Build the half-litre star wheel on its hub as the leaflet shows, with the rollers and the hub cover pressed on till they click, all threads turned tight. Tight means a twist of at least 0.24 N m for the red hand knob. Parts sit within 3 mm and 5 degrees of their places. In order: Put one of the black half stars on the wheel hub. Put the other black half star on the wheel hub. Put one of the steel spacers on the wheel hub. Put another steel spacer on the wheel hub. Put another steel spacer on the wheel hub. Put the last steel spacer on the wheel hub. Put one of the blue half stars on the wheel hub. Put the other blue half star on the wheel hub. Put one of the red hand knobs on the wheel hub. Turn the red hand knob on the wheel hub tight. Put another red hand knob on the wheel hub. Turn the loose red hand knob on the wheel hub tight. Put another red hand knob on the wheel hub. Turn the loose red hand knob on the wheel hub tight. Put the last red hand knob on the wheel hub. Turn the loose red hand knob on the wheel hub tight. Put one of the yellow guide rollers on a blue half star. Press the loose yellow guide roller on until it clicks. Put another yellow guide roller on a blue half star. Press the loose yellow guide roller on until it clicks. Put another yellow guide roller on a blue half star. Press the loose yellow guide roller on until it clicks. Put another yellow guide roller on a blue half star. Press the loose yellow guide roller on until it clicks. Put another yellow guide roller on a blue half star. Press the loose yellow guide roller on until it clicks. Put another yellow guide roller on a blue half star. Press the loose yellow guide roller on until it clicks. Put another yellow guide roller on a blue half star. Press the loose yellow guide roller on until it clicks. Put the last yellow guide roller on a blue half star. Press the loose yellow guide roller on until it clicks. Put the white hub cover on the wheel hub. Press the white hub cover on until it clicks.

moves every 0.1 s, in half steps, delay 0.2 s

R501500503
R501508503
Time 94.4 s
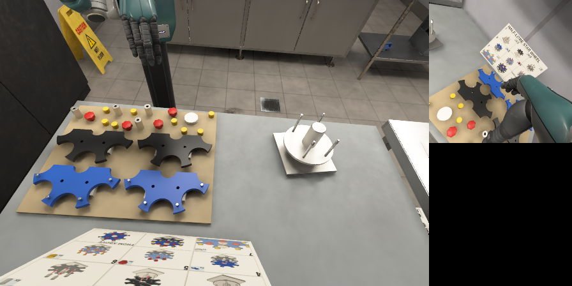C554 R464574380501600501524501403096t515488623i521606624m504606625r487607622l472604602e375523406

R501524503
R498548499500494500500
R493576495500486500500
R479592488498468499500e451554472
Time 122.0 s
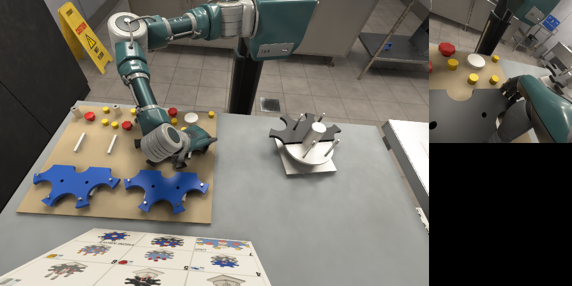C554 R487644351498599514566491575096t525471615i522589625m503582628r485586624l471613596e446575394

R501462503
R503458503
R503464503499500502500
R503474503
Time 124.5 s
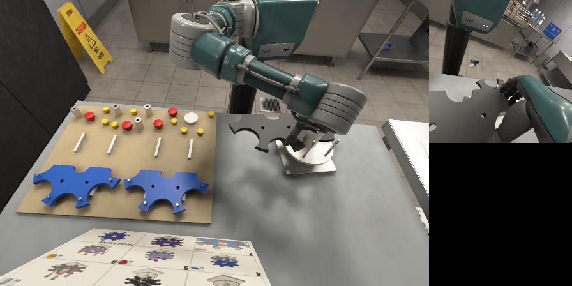C554 R571607345495599514555491583096t525471615i522589625m503582628r485586624l471613596e498561362

R627484498500496500500e630520490
R608502497500496500500e617514502
R584516498498496499500
R547530501
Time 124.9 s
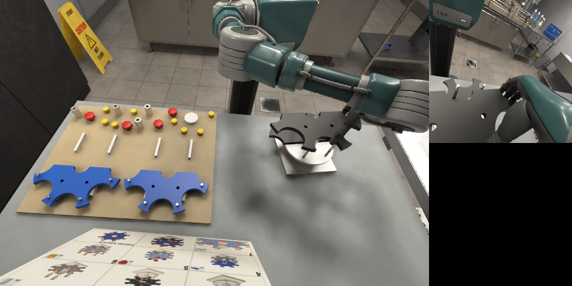C554 R594604344494599515553491584096t525471615i522589625m503582628r485586624l471613596e518563360

R517532500498498499500
R500520500
R499506502
hold
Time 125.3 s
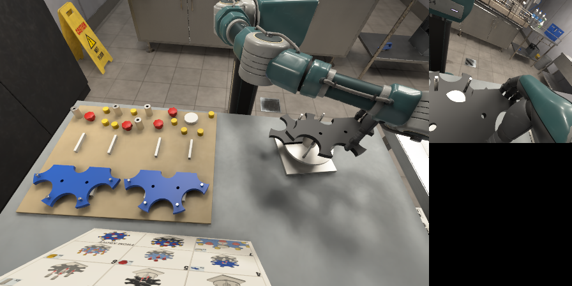C554 R602610343494599514551491585096t525471615i522589625m503582628r485586624l471613596e530567360

hold
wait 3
R499500504
hold
hold
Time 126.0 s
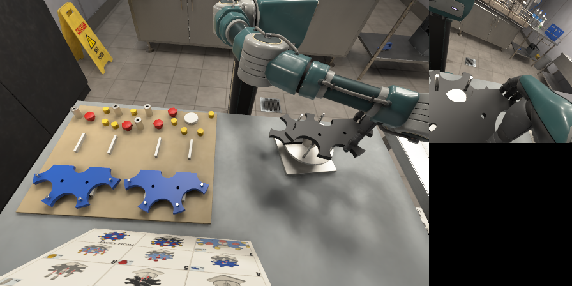C554 R602610343494599514551491585096t525471615i522589625m503582628r485586624l471613596e530567360

hold
R500504500501500503500
R497512497503500503500
R499514497
R500512500
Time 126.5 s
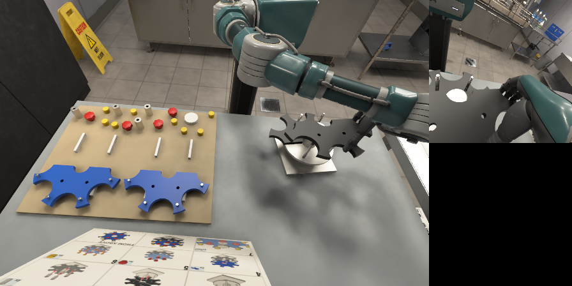C554 R602611343494599514551491585096t525471615i522589625m503582628r485586624l471613596e530567360

R501510503
R499510504
R499508502
R501510503
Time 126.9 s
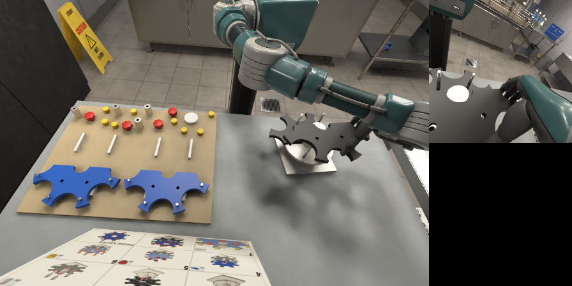C554 R602614343493599515551490585096t525471615i522589625m503582628r485586624l471613596e531569360

R501510503
R501510503
R501508503
R501510503
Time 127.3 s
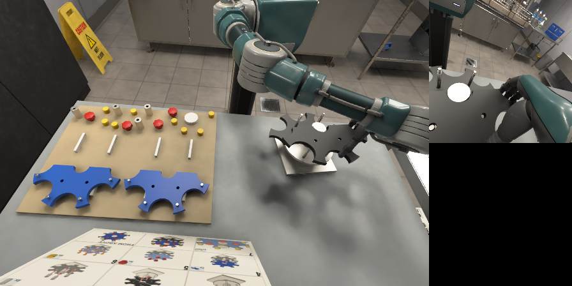C554 R601617343493599515551490585096t525471615i522589625m503582628r485586624l471613596e530571360

R500510504e504500501
R501508503
hold
hold
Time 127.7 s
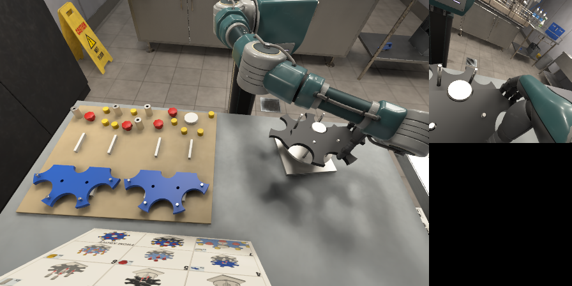C554 R601619343493599515551490585096t525471615i522589625m503582628r485586624l471613596e530571360

hold
R501512503
R501524503
R501536503
R501542503
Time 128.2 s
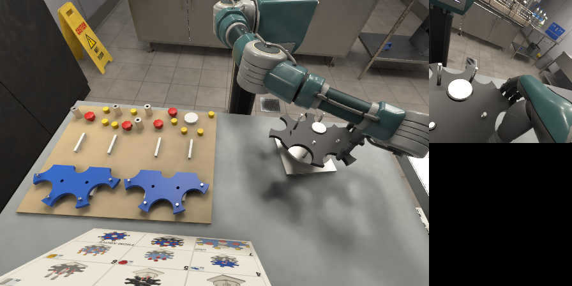C554 R601620343493599515551490585096t525471615i522589625m503582628r485586624l471613596e531572359

R501544503e505538498
R501540503
R501532503
R501524503
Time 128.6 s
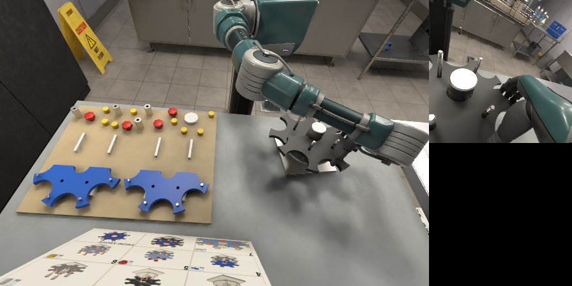C554 R601629343493599515551490585096t525471615i522589625m503582628r485586624l471613596e530578359

R501518503
R501514503
hold
hold
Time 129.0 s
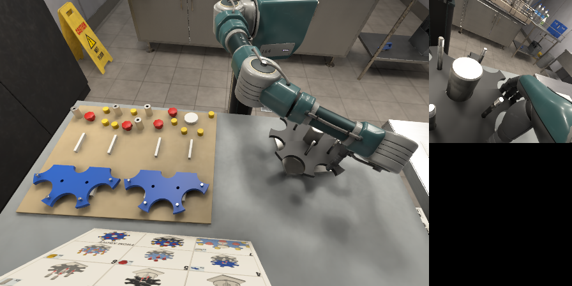C554 R601634343493599515552490585096t525471615i522589625m503582628r485586624l471613596e530582359

hold
Rt491506502i502483499m500489498r500487499
Rt497502501i502495500m500496500r499494500
Rt500499500i500501500m500501500r500501500
R500498504t499498499i501501500m500501500l500502499
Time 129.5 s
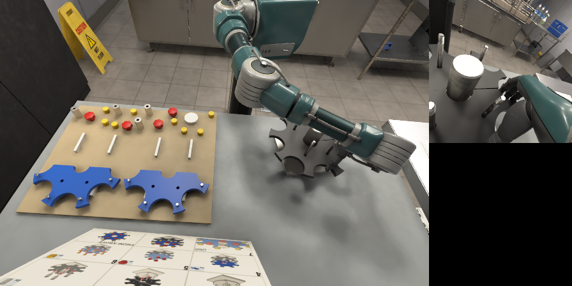C554 R601635343493599515551491585096t526471615i521589625m503582628r486586624l471613596e530582359

R500498504500500500500t499498498i501501500m500501499r499501500l500502498
R501494503t499499498i501502500m500502500r499502500l500503497
R501482503t498497496i501507500m500506499r499508500l500505495
R501464503t493496494i500519497m500514498r500523496l499508492
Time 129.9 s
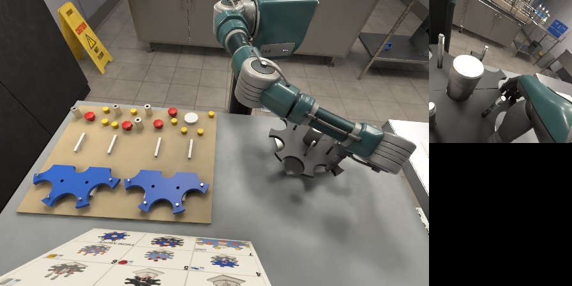C554 R601635343493599515551491585096t526469613i521592625m503584628r486588624l471613596e530582359

R501432503t491495492i500522493m501522497r501524494l498511489e503462503
R498408506t493499497i499514494m501522495r501516494
R482406508t496502502i499504497m501517494r502507496l499506493
R461418513498502499500t498504505i500502498
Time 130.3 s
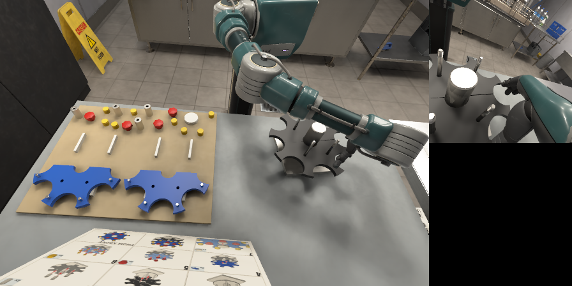C554 R601622343493599515551490585096t517463605i522612621m504606625r486613619l470622587e530575359

R425426516498504499500t499505505i500503497m500504498l501500500e413460499
R395430522498504499500t499505504i500504497l501499502e383460504
R376434527498506499500t500505504i500504497l501498503e368464514
R375440529498506499500i500504497l501497503e371474523
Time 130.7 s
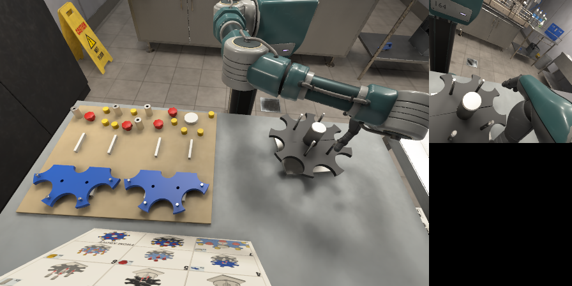C554 R591608345494599514553491585096t516468611i521611622m504615620r488615617l470623586e520569359

R389452526498506499500t500504503i500504497l501497504e391484527
R413468520t501505503i500504497l501497503e415490527
R446494513499502502500t501505503i500504497l500498502e446502518
R474512507t501504502i501504497l500497503e471510508
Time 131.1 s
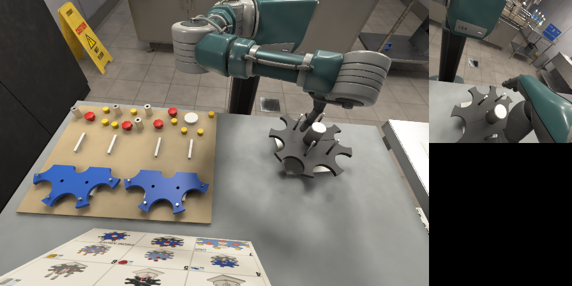C554 R566597350496599512556493583096t515474615i521611622m504615620r488615617l471619591e493562363

R492516503t500502501i501504497l500496504e489510502
R499506502500500500500t499501500i500504497l500496504
Ri500504497
Ri500504497
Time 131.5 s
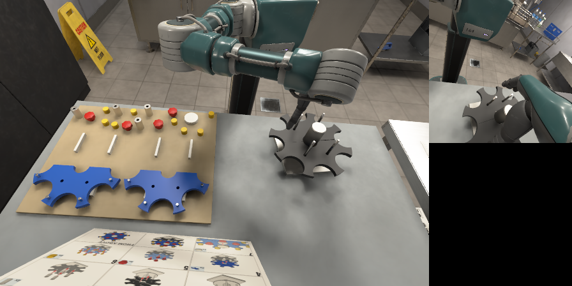C554 R561598351496599512556493582096t516479618i521611622m504615620r488615617l471615595e486563365

Ri501505496
Rt500501501i501504498m500499500r500499500
Rt500503503i502500500m501497502r500477503l501493505
Rt500506505i502496502m501494504r500441490l503463511
Rt500508504i502495502m502493504r502433465l507433493
Rm501494503r503453449l507437461
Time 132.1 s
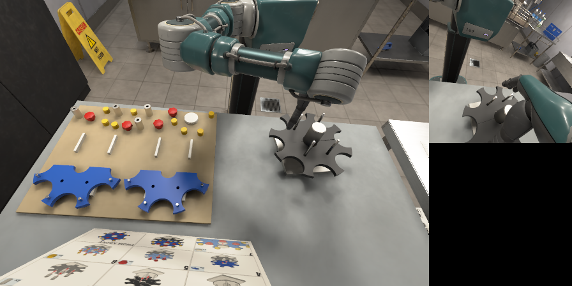C554 R561598351496599511556493582096t515480619i522611622m504614621r488609618l472611597e486563366

Rr502483461l503466456
Rl501494472
Rl501500493
Rr500500498l501500498
